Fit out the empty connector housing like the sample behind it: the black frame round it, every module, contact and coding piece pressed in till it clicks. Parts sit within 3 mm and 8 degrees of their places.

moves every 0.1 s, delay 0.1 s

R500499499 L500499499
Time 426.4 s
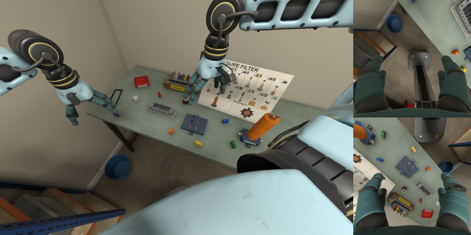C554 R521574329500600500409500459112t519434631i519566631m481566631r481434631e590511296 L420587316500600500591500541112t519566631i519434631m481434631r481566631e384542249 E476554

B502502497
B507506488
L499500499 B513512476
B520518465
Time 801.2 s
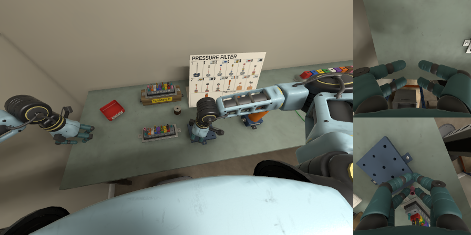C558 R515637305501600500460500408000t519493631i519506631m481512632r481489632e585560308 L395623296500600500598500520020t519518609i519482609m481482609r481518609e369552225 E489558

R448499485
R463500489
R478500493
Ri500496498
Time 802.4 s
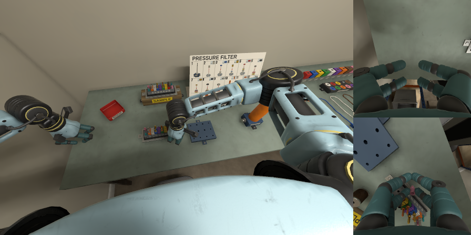C558 R496637307500600500460500408000t519493631i519506631m481512632r481489632e570563313 L395623296500600500598500520020t519518609i519482609m481482609r481518609e369552225 E489558

R496501531
R497503523t500502499
R499506513
R500507506
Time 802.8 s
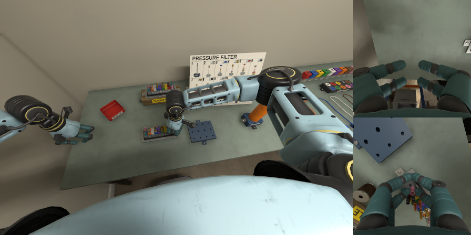C558 R494638315500600499460499408000t519493631i519506631m481512632r481489632e568563314 L395623296500600500598500520020t519518609i519482609m481482609r481518609e369552225 E489558

R501506502
R501504500i500497498
hold
hold
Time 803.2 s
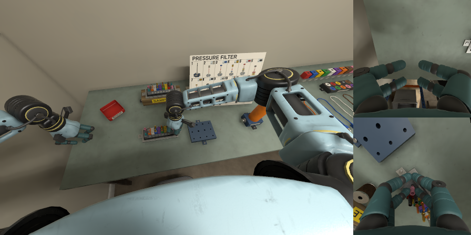C558 R494640316500600500460500408000t519493631i519506631m481512632r481489632e568563314 L395623296500600500598500520020t519518609i519482609m481482609r481518609e369552225 E489558

Rt500501499
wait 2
R501500499t500502499
R501501499
hold
R501502499
R501502499
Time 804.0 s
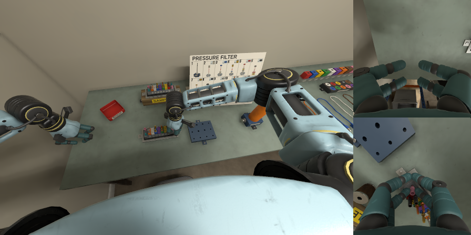C558 R494640316500600500460500408000t519492630i519506631m481512632r481489632e568564313 L395623296500600500598500520020t519518609i519482609m481482609r481518609e369552225 E489558

R501502499
hold
hold
Rt500499500i500500499m500496498r500504498
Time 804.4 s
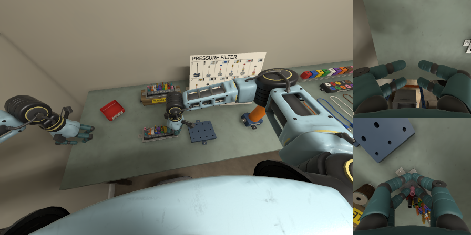C558 R494641316500600500460500408000t519492630i519506631m481512632r481489632e568564314 L395623296500600500598500520020t519518609i519482609m481482609r481518609e369552225 E489558

Rt500493500i500508500m500501499r500499499
Rt500490501i500512501m500504500r500495500
Ri500511501m500504500r500495500
hold
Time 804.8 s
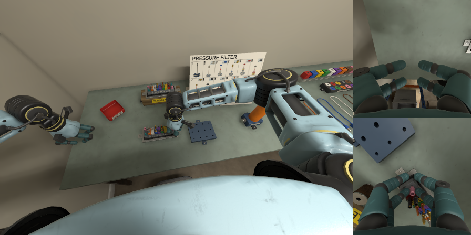C558 R494641316500600500460500408012t519485631i519513631m481514631r481486631e568564313 L395623296500600500598500520020t519518609i519482609m481482609r481518609e369552225 E489558

Ri500502500
hold
Rt500501500
hold
Ri500499500
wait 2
R502486500 L515499504t500495500i500505500m500505501r500496501
R503471499 L530499509
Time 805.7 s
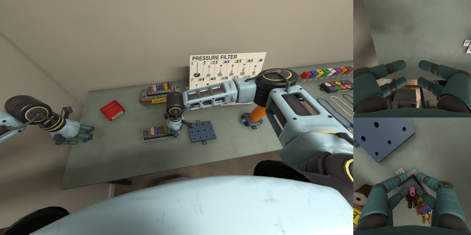C558 R494641316500600500460500408017t519483631i519517631m481517631r481483631e568564313 L395623296500600500598500520020t519518609i519482609m481482609r481518609e369552225 E489558

R510454497e514477500 L551499516t500495500i500505500m500505500r500495500
R520447493e523473497 L566499521t500495500i500505500m500505500r500495500
R532456489e534477492 L576499525500501500500t500495500i500505500m500505500r500495500
R541473486e540484487 L580499526t500495500i500505500m500505500r500495500
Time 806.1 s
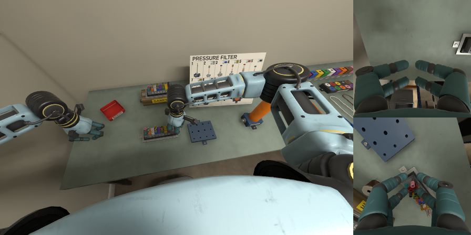C558 R496630315500600500460500408017t519483631i519516631m481517631r481483631e572559313 L407623300499600500598501520009t519512609i519487609m481487609r481513609e370552236 E489558

R539487487 L582500526t500495500i500505500m500505500r500495500
R532495489 L582501526500501499500t500495500i500505500m500505500r500495500
R520498492 L581506526t500498499i500503498m500503498r500497498
L577512525501501499500t500496497i500506496m500506496r500494496
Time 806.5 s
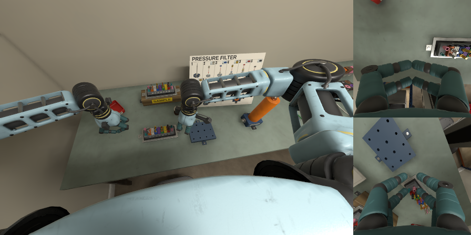C558 R509623311499600500460500408017t519483631i519516631m481517631r481483631e585555308 L435624310499600499598501519000t519506610i519493610m481493610r481507610e381553264 E489558

L564523520t500498498i500504498m500503498r500497498
L549532515
L530534508
L516530504i500502498
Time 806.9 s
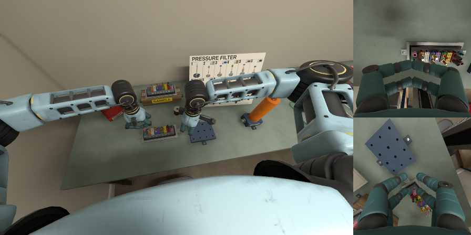C558 R510623311500600500460500408017t519483631i519516631m481517631r481483631e585555308 L454630316499600499598501518000t519505609i519493609m481494609r481506609e392557276 E489558

L506520501t500499499
hold
R500500499 Lm500502498r500498498
hold
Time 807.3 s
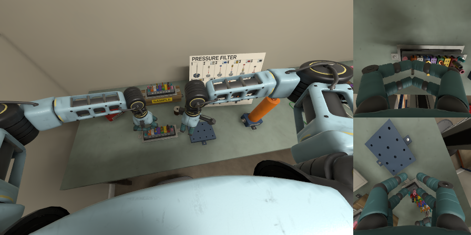C558 R510623311500600500460500408017t519483631i519516631m481517631r481483631e586555308 L458638318500600500598501518000t519506609i519493609m481494609r481506609e396561279 E489558

hold
Lt500499499
hold
hold
Li500501499m500501499r500499499
Lt500499499
R499500499 L499499499
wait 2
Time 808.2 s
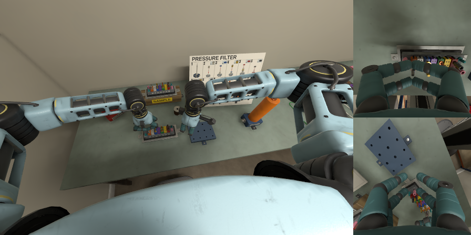C558 R510623311500600500460500408017t519483631i519516631m481517631r481483631e585555308 L458638318500600500598500518000t519506609i519493609m481493609r481507609e396561278 E489558

hold
hold
L501504500m500502499
L502508500r500498499e505501504
R500499499 L502511500
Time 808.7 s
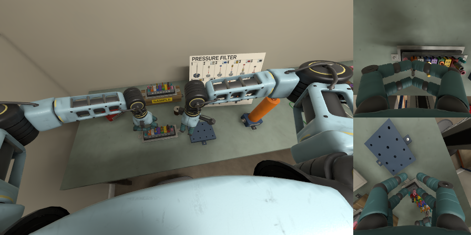C558 R510623311500600500460500408017t519483631i519516631m481517631r481483631e585555308 L458639318500600500598500518000t519506609i519493609m481494609r481507609e397561279 E489558

L501509500
L500506500
L500505499
hold
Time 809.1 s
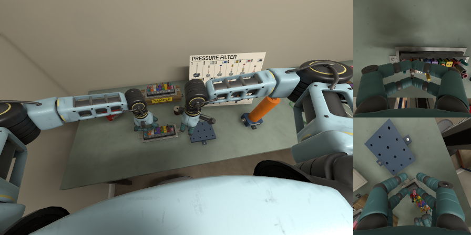C558 R510623311500600500460500408017t519483631i519516631m481517631r481483631e585555308 L458640319500600500598500518000t519506609i519493609m481493608r481507608e397561280 E489558

hold
hold
L500505499
L500508499
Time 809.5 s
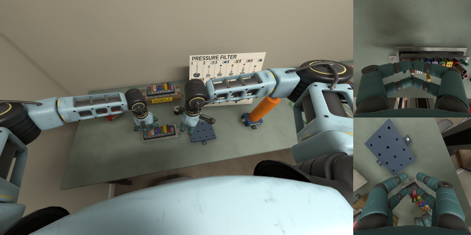C558 R510623311500600500460500408017t519483631i519516631m481517631r481483631e585555308 L458640319500600500598500518000t519506609i519493609m481493608r481507608e397561280 E489558

L500510499
L499511499m500503500
L498511499r500497500
L498513499
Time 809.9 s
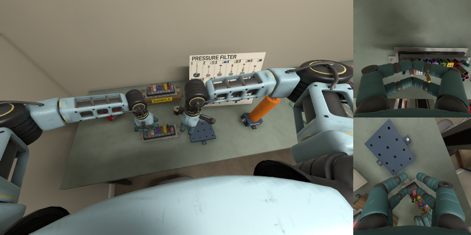C558 R510623311500600500460500408017t519483631i519516631m481517631r481483631e585555309 L458641319500600500598500518000t519506609i519493609m481493607r481507607e397561280 E489558

hold
hold
hold
hold
L498506500
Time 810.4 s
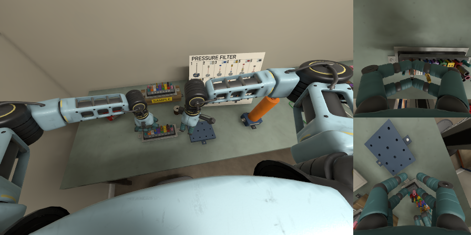C558 R510623312500600500460500408017t519483631i519516631m481517631r481483631e585555309 L458642319500600499598500518000t519506609i519493609m481493605r481507606e397562281 E489558

L498501500
L499496500
L499492500
L498490504
L498489508m500503499
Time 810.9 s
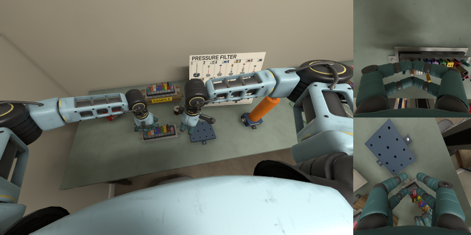C558 R510623311500600500460500408017t519483631i519516631m481517631r481483631e585555308 L458641319500600499598500518000t519506609i519493609m481494608r481507608e397561280 E489558

L498492509
L498497508
L499502506
L499505503
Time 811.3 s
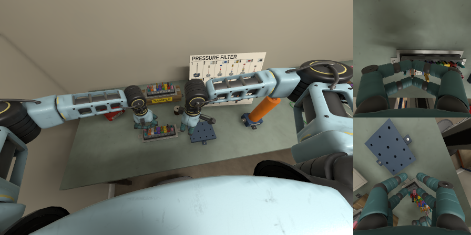C558 R510623311500600500460500408017t519483631i519516631m481517631r481483631e585554308 L458638322500600500598500518000t519506609i519493609m481494609r481506609e398560280 E489558

L499506501
L499507499m500502498
Lr500498499
Lm500502499
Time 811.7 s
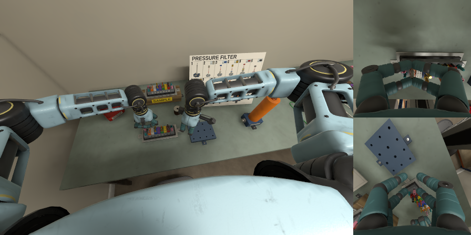C558 R510623311500600500460500408017t519483631i519516631m481517631r481483631e585554308 L458639322500600500598500518000t519506609i519493609m481494608r481506608e398561280 E489558

Lr500499500
hold
Lm500502500
L500504499r500499501
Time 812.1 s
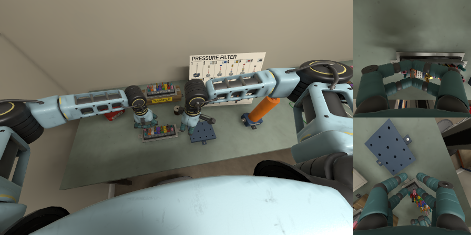C558 R510623311500600500460500408017t519483631i519516631m481517631r481483631e585555308 L457640323500600500598500518000t519506609i519493609m481493608r481506607e398561280 E489558

L500505499r500500501
L501507499
L500510499m500501500
L500512499
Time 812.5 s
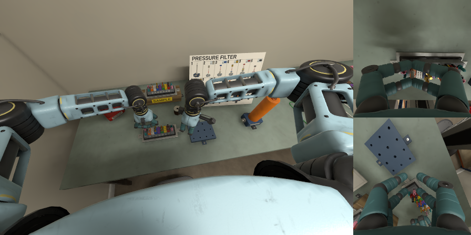C558 R510623311500600500460500408017t519483631i519516631m481517631r481483631e585555309 L458640323500600500598500518000t519506609i519493609m481493607r481506606e398561280 E489558

L500513499
L500514499
L499511499
hold
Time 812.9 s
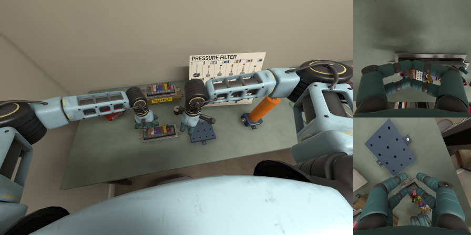C558 R510623311500600500460500408017t519483631i519516631m481517631r481483631e585555309 L458642323500600500598500518000t519506609i519493609m481492607r481504602e399562281 E489558

hold
hold
L499503498
L499498498
L499493498
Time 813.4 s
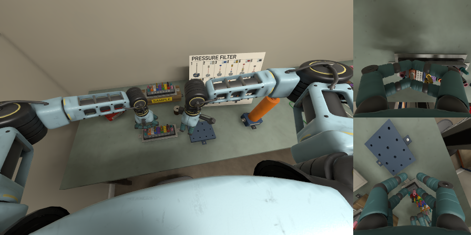C558 R510623311500600500460500408017t519483631i519516631m481517631r481483631e585555309 L458642323500600499598500518000t519506609i519493609m481492607r481505602e399562281 E489558

L500489498
L504483498
L510479498
L525482497m500502499r500499500
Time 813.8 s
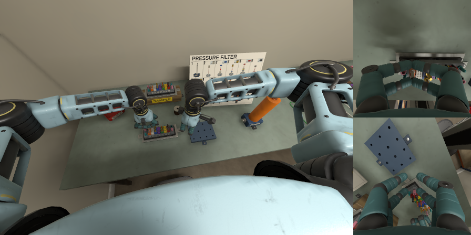C558 R510623311500600500460500408017t519483631i519516631m481517631r481483631e586554308 L458639322500600500598500518000t519506609i519493609m481493608r481506608e399560280 E489558

L539489497
L545497497m500502499
L543502497
L530507497
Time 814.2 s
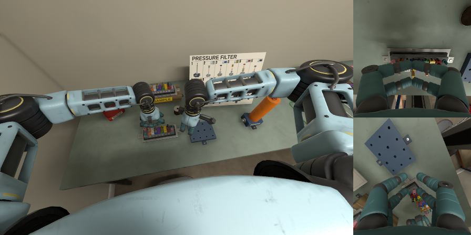C558 R510623311500600500460500408017t519483631i519516631m481517631r481483631e585554308 L468635322500600500598500518000t519506609i519493609m481493608r481506608e405560284 E489558

L517511497m500502499
L506512498
L501510498
L500509499
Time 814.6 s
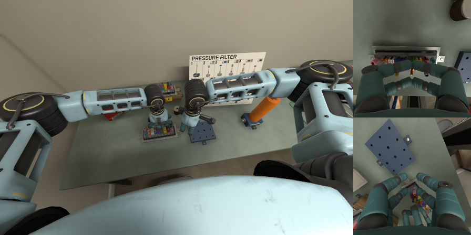C558 R510623311500600500460500408017t519483631i519516631m481517631r481483631e585554308 L475638322500600500598501518000t519506609i519493609m481493609r481507608e411562287 E489558

L499507499
L500505499m500502499r500498500
hold
hold
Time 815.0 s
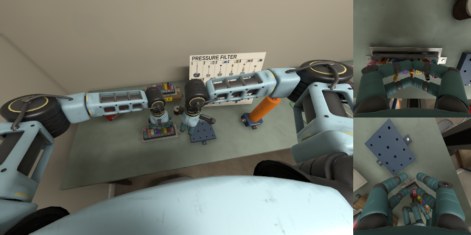C558 R510623311500600500460500408017t519483631i519516631m481517631r481483631e585554308 L475641322500600500598500518000t519506609i519493609m481493608r481507608e411564286 E489558

L500501499
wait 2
L499502499
L499504499
L499507499
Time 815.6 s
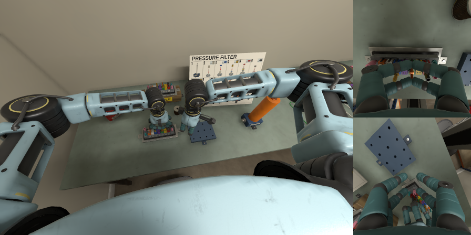C558 R510623311500600500460500408017t519483631i519516631m481517631r481483631e585554308 L476641322500600500598500518000t519506609i519493609m481493609r481506609e411564287 E489558

L499509499
L499510499
L498510499
hold
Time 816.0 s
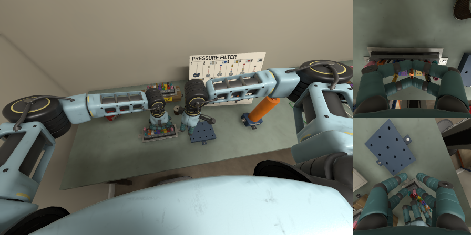C558 R510623311500600500460500408017t519483631i519516631m481517631r481483631e585555308 L475642322500600500598500518000t519506609i519493609m481493607r481506607e411565287 E489558

hold
hold
L499502499
L499497498
L500493498r500498501
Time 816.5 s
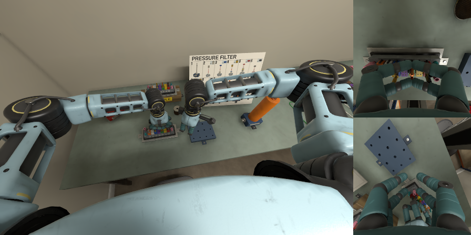C558 R510623311500600500460500408017t519483631i519516631m481517631r481483631e585555309 L475643322500600499598500518000t519506609i519493609m481493607r481507607e411565287 E489558

L500489498
L497483498
L492479497
L481483494
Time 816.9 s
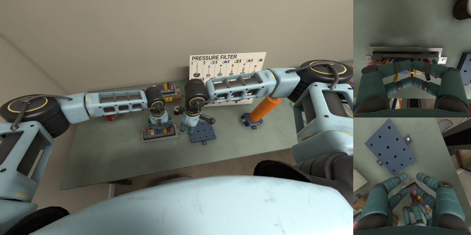C558 R510623311500600500460500408017t519483631i519516631m481517631r481483631e585554308 L475640321500600500598500518000t519506609i519493609m481494608r481506608e411563286 E489558

L473492493r500499499
L475503493r500499499e481495491
L484510495
L492512497
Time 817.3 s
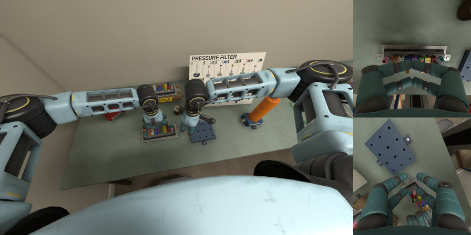C558 R510623311500600500460500408017t519483631i519516631m481517631r481483631e585554308 L468637320500600500598500518000t519506609i519493609m481494609r481507609e404560283 E489558

L498510499
L499509499
L500508499m500501499
hold
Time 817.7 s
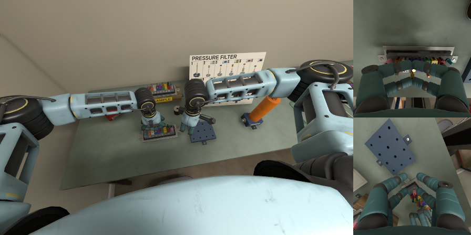C558 R510623311500600500460500408017t519483631i519516631m481517631r481483631e585554308 L467640319500600500598500518000t519506609i519493609m481493609r481506607e404561283 E489558

L499505499r500500501
hold
hold
hold
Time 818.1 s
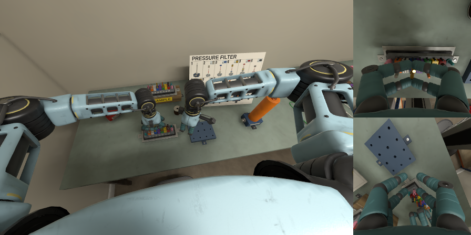C558 R510623311500600500460500408017t519483631i519516631m481517631r481483631e585555308 L467640320500600500598500518000t519506609i519493609m481493608r481506606e404562284 E489558

hold
L500506499
L501508500
L500511500r500500502
L500512500
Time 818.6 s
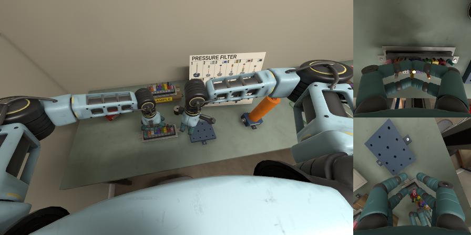C558 R510623311500600500460500408017t519483631i519516631m481517631r481483631e585555309 L467641320500600500598500518000t519506609i519493609m481493607r481506605e404562284 E489558

L500513499
L500514499
L499514499
Lr500501504
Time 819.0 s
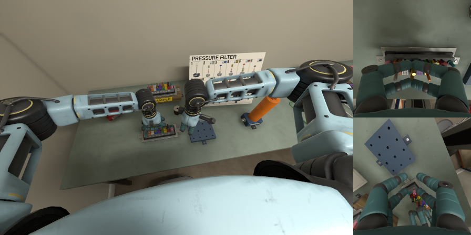C558 R510623311500600500460500408017t519483631i519516631m481517631r481483631e585555309 L467642320500600499598500518000t519506609i519493609m481493606r481505603e404563284 E489558

hold
Lm500501502
L499509499
hold
L499506499m500501503
L500501499
L500496499
